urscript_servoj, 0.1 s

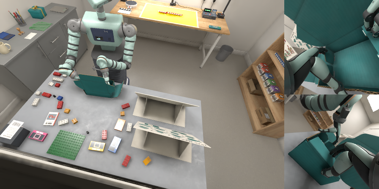R joints 34 18 -7 99 99 -96 -28, 502 -77 873, 20 34 -92, 7 93 36, 50, tips 12 8 104, 18 70 105, 4 71 105. L joints 35 2 -29 111 39 -149 116, 474 75 860, 2 1 -100, -89 -46 -3, 81, tips 13 32 89, 18 -110 90, 4 -111 91. Torso joints 220. Base. Camera 1166 348 1741, -57 3 -82, -5 100 7
servoj([0.5917, 0.3186, -0.1151, 1.7316, 1.7253, -1.6839, -0.4950]) # right
rq_move(96) # right
set_thumb([0.012, 0.008, 0.104]) # right
set_index([0.018, 0.070, 0.105]) # right
set_middle([0.004, 0.071, 0.105]) # right
servoj([0.6170, 0.0307, -0.5144, 1.9378, 0.6858, -2.6073, 2.0223]) # left
rq_move(0) # left
set_thumb([0.013, 0.032, 0.089]) # left
set_index([0.018, -0.110, 0.090]) # left
set_middle([0.004, -0.111, 0.091]) # left
set_torso([0.220])
set_base([0.000, 0.000, 0.0000])

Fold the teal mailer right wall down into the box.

servoj([0.6050, 0.3266, -0.1353, 1.7380, 1.7036, -1.6938, -0.4684]) # right
rq_move(98) # right
set_index([0.018, 0.069, 0.105]) # right
servoj([0.6166, 0.0292, -0.5085, 1.9318, 0.6925, -2.6045, 2.0203]) # left
set_thumb([0.012, 0.031, 0.089]) # left
set_index([0.018, -0.110, 0.089]) # left
set_middle([0.004, -0.108, 0.093]) # left
set_base([0.000, 0.000, 0.0003])
